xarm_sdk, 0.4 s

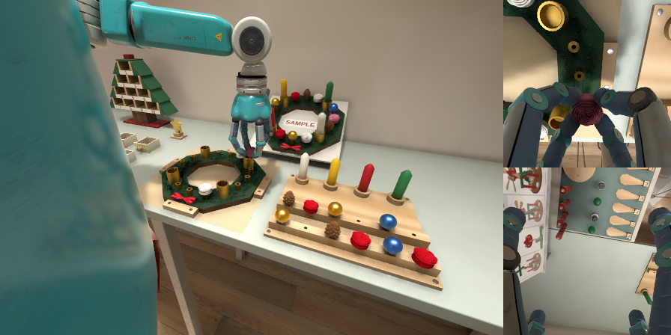R 520 -255 406, 0 0 -100, 0 100 0, 126, tips 0 -73 123, 72 0 123, 0 72 123, -72 0 123. L 366 441 98, 0 0 -100, 99 -15 0, 22, tips 0 17 123, 18 0 122, 0 -18 123, -18 0 123. Base. Head 57 31. Camera 126 75 313, 47 72 -51, 83 -55 0
right.set_servo_cartesian([520.5, -255.2, 406.4, 180.0, -0.1, -180.0])
right.set_gripper_position(850)
right.move_thumb(0.0, -72.6, 123.2)
right.move_index(72.4, 0.0, 123.3)
right.move_middle(0.0, 72.4, 123.3)
right.move_ring(-72.4, 0.0, 123.3)
left.set_servo_cartesian([366.2, 441.3, 98.0, -179.7, -0.2, 81.1])
left.set_gripper_position(147)
left.move_thumb(0.0, 17.3, 122.6)
left.move_index(18.1, 0.0, 122.3)
left.move_middle(0.0, -17.9, 122.8)
left.move_ring(-18.3, 0.0, 122.9)
base.move(0.0, 0.0, 0.0)
head.move(56.6, 30.9)

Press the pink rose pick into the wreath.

right.set_servo_cartesian([520.4, -255.3, 406.6, 180.0, 0.0, -180.0])
right.move_thumb(0.0, -72.5, 123.2)
right.move_index(72.3, 0.0, 123.3)
right.move_middle(0.0, 72.3, 123.3)
left.set_servo_cartesian([361.4, 451.1, 95.7, -179.8, -0.3, 81.0])
left.set_gripper_position(43)
left.move_thumb(0.0, 10.0, 119.4)
left.move_index(8.0, 0.0, 117.2)
left.move_middle(0.0, -6.8, 117.7)
left.move_ring(-6.1, 0.0, 117.8)
